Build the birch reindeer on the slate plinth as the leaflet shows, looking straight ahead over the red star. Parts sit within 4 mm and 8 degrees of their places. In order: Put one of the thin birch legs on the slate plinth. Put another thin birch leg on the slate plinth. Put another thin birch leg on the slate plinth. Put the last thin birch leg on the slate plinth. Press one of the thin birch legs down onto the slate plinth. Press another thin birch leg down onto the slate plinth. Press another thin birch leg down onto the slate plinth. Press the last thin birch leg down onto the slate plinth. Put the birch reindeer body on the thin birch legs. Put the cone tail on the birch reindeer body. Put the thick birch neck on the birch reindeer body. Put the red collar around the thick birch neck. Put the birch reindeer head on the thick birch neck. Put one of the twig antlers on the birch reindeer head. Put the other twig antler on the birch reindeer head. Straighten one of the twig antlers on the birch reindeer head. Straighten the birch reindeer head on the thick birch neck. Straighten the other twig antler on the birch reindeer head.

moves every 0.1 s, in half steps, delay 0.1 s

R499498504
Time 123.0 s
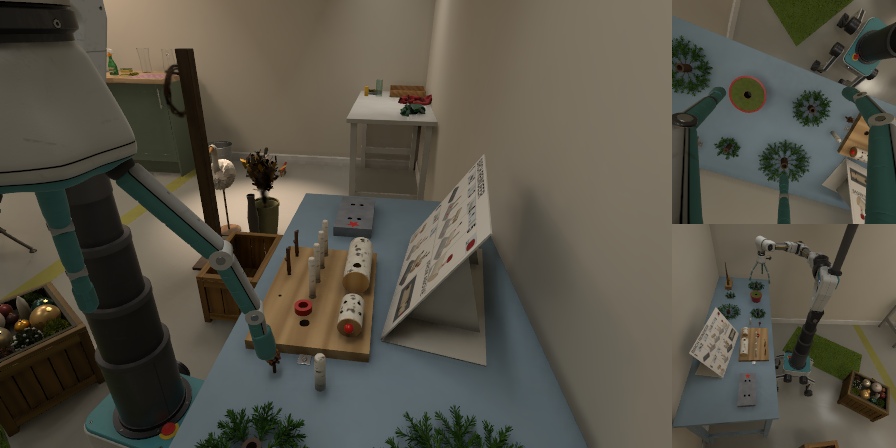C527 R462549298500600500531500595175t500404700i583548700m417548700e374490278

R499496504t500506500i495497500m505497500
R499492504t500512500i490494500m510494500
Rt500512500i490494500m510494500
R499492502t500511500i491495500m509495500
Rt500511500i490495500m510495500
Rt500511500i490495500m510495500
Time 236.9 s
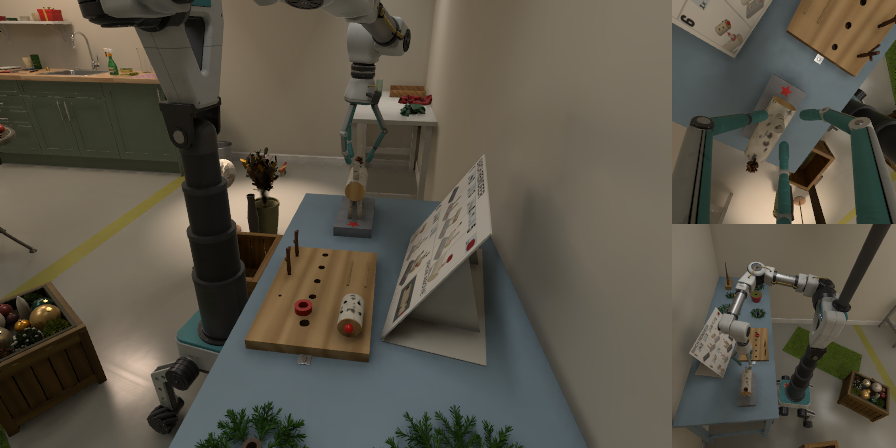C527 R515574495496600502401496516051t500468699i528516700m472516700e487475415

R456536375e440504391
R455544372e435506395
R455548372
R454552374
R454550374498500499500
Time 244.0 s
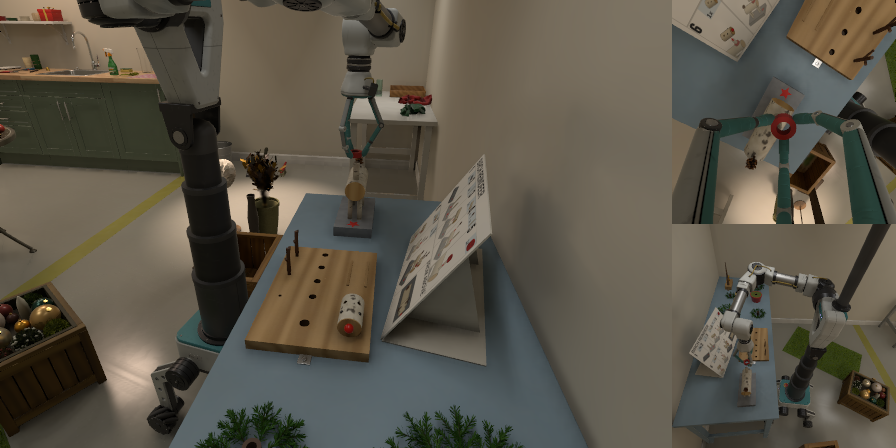C527 R515570498499600500401499515029t500479699i518510699m482511699e487477414

R505520518
R500512506
hold
hold
hold
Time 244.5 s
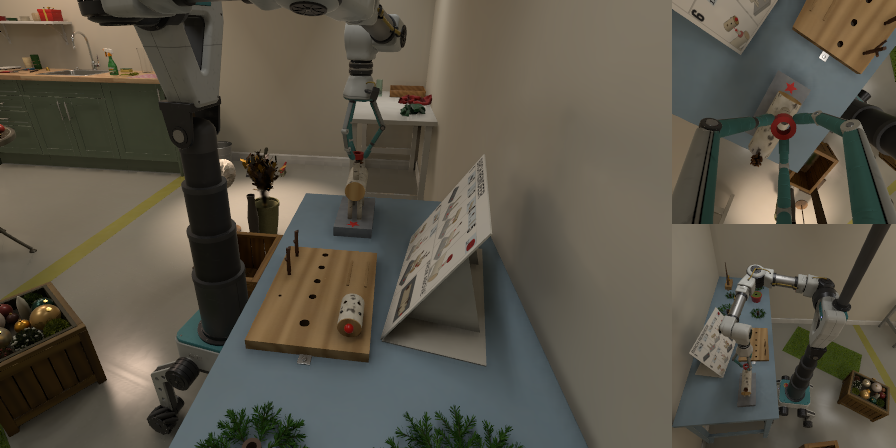C527 R517573501499600500401499515029t500479699i518510699m482511699e489478419

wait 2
R498508499501500503500
R499516497
R499524497501502503500
R498524499
R499532504
R498540506
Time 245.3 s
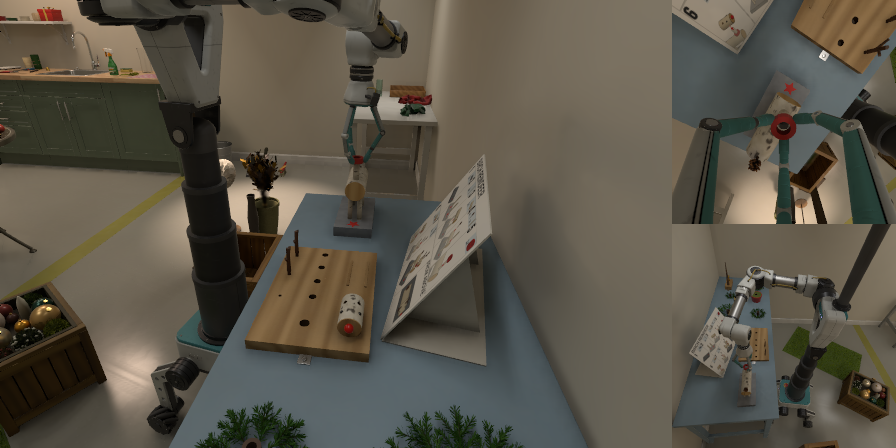C527 R516576500498600501401498516029t500479699i518510699m482511699e489480419

R499546504
R499546502
R497540501
R497530503
R499518504
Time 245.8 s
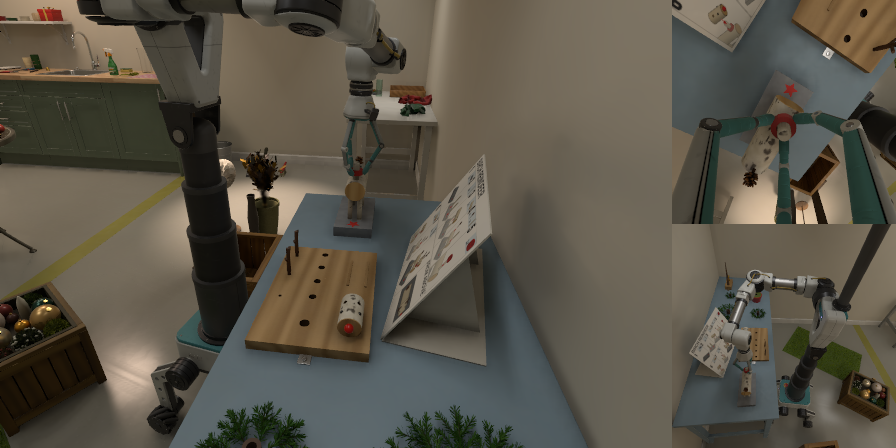C527 R516585501498600501401498516029t500479699i518510699m482511699e490486420

hold
hold
Rt500509498i485494495m514491495
hold
hold
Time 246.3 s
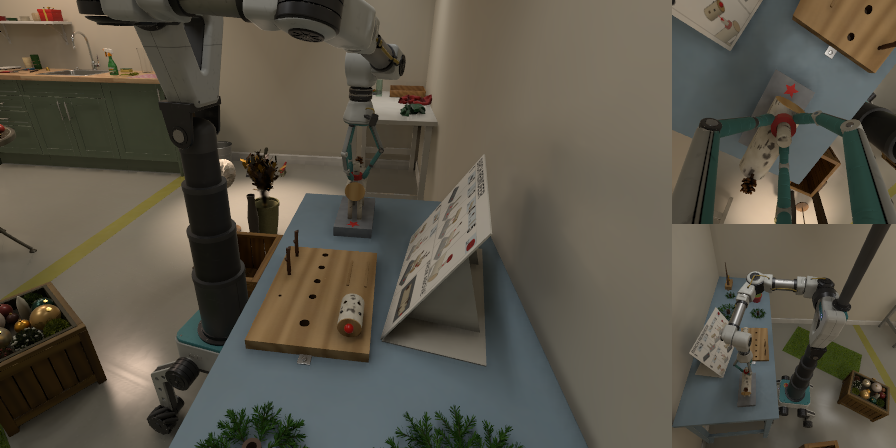C527 R516588501498600501401498516029t500479699i518510699m482510699e490487420

hold
Rt500507498i490495497m511494496
Rt500502499i496498499m504498499
Rt500499500i501500500m499500500
Rt500499500i501501500m499501500
Rt500498500i502501500m499501500
